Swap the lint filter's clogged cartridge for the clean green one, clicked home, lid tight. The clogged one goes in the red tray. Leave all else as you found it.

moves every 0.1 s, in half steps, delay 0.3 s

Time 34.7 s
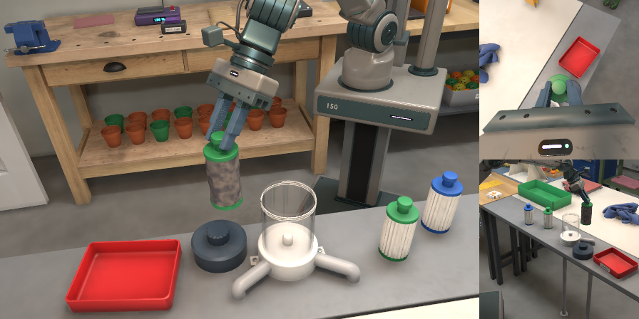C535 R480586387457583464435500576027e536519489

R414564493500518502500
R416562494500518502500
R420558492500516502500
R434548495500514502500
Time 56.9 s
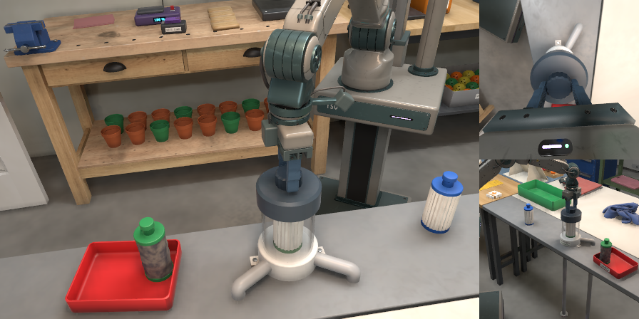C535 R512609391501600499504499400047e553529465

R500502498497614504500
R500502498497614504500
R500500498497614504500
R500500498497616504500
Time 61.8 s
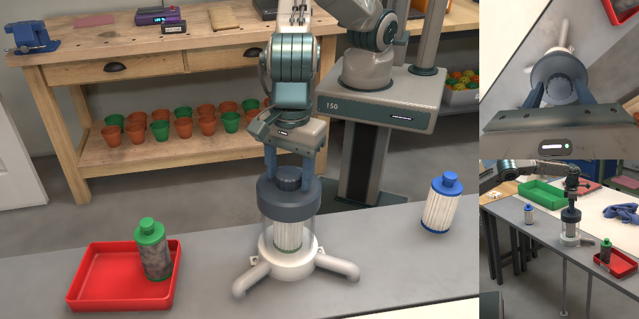C535 R512608390500600500415500552060e530536474

R500500500500500500460
R500500500500500500460
R500500500500500500460
R502500500500500500490
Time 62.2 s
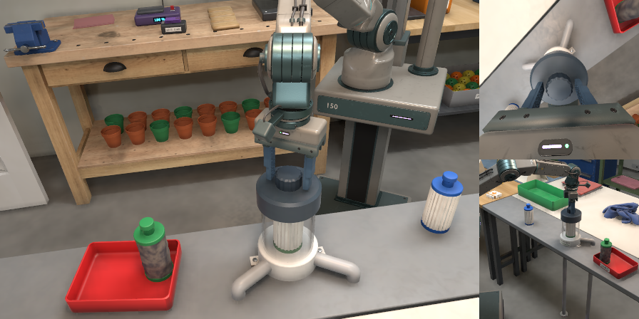C535 R512608390500600500412500547060e530536475

R502500500500526500490
R500500500500570500490e509496496
R500500500500602502500
R500500500500614502500
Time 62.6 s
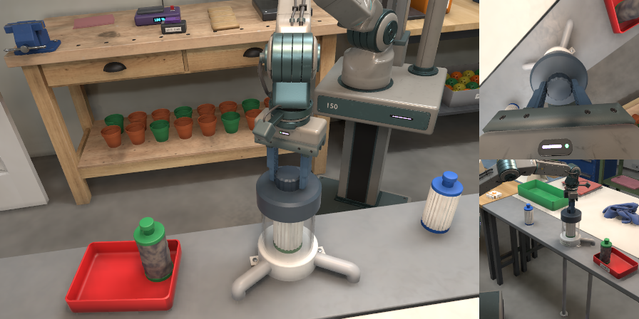C535 R512608390500600500412500548047e530536475

R500500500500614502500
R500500500499614504500
R500500500499614504500
R500500500499614504500
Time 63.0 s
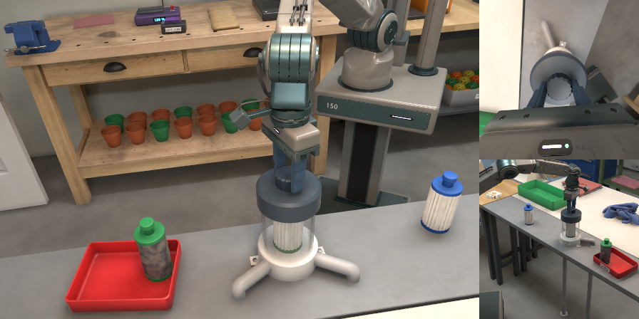C535 R512609391501600500467500594047e533535473

R500500500499614504500
R500500498497614504500
R500500498497616504500
R500500498497616504500
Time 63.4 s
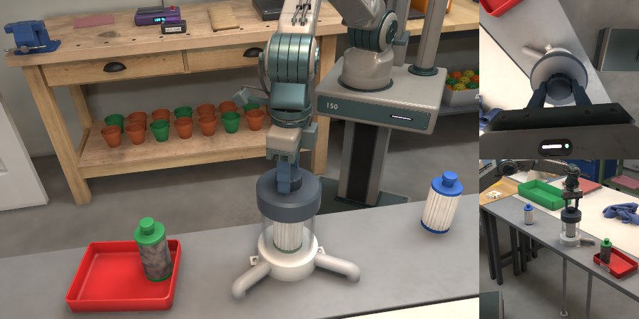C535 R512609391501600500547499588047e538532471

R500500498497614504500
R500500498497614506500e520492494
R498500498499614506500
R498500498499614506500
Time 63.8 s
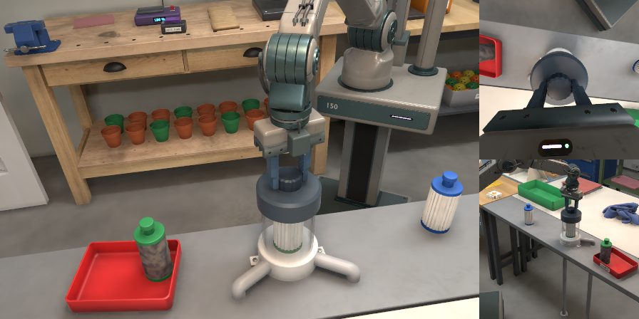C535 R512609391501600500597499523047e543530469

R498500498499614506500
R498500498499614506500
R498500500499614506500
R498500500499614506500
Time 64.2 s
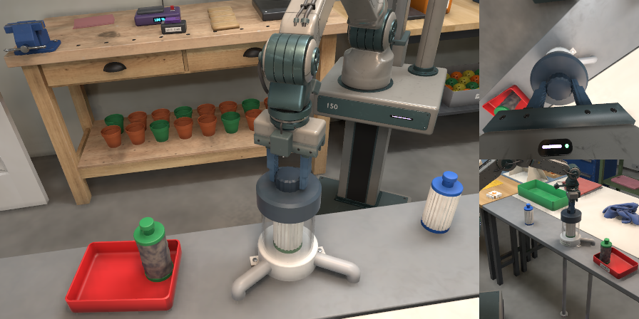C535 R513610391502600500583498444047e547530467

R498500500501614504500
R498500500499614504500
R500500500499614504500
R500500500499614504500
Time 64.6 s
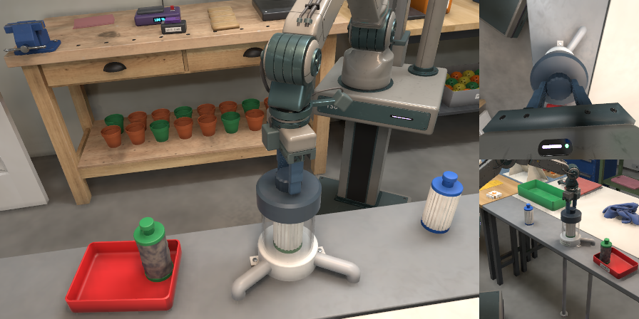C535 R513610391501600499514499401047e552529465

R500500500499614504500
R500500500497614504500
R500500500497616504500
R500500500497616504500
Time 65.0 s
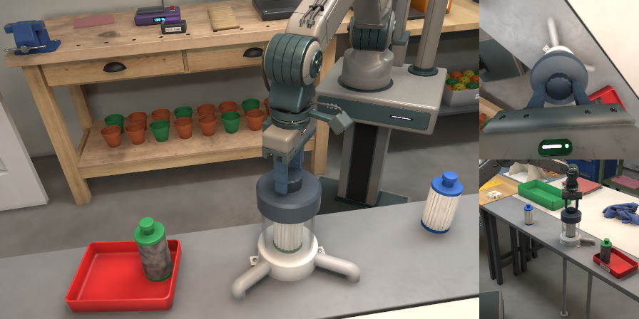C535 R512610391501600500436501423047e557529462

R500500500497614506500
R500500500497614506500
R500498500499590506500
R500498500499546506500
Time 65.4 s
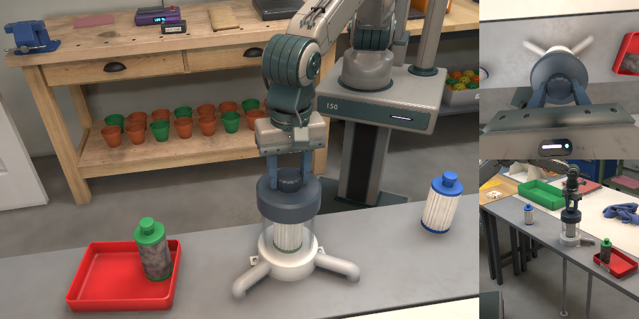C535 R512611391502600500400502496047e561531459

hold
hold
R500498500501498504514
R500498500501498504513
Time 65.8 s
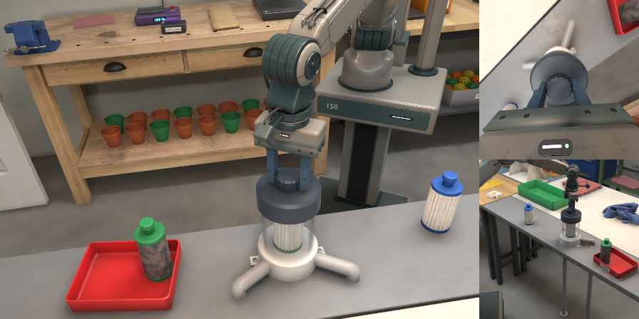C535 R512611391501600499411502546047e565532457

hold
hold
R500500500500492500500
R500500500500454500500
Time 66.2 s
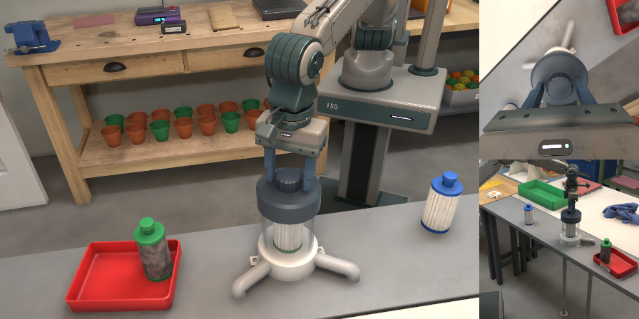C535 R513611390500600500411500545060e566532457

R498500502502414498500
R498500502502392498500
R500500500502388498500
R500500500502388498500
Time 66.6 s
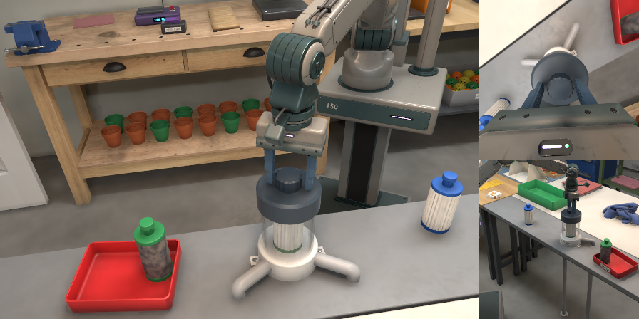C535 R513611390500600500403500525060e565531458

R500500500502388498500
R500500500502388498500
R500500502502388498500
R500500502502388498500
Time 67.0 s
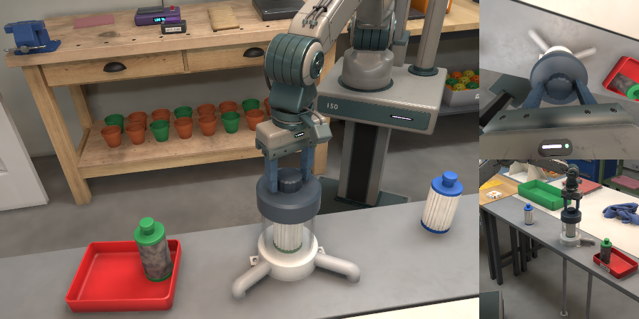C535 R512611390500600500415500447060e561530460

R500500500502386498500
R500500500502386498500
R500500500500388498500e468498516
R500500500500388498500
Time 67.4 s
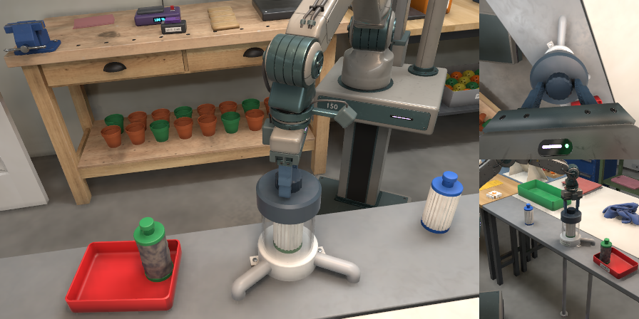C535 R512610391500600500481500402060e556529463

R498500502502388498500
R500500500502388498500
R500500500502388498500
R500500500502388498500
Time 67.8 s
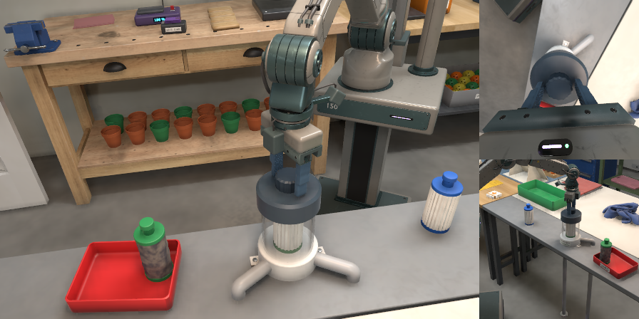C535 R512610390500600499559500419060e550529466

R500500500502396498500
R500500500500432498500
R500500500500474500500
hold
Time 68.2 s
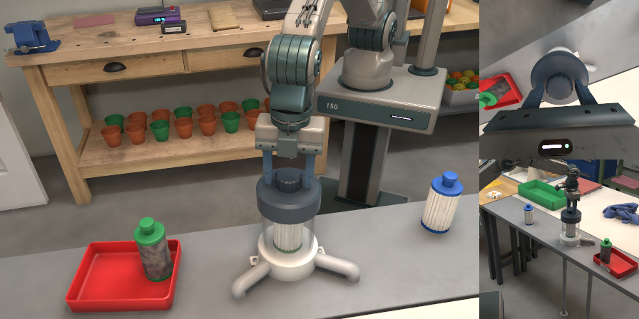C535 R512610390500600500599500488060e546530468

hold
hold
R500500502500500500460
R502500500500500500460
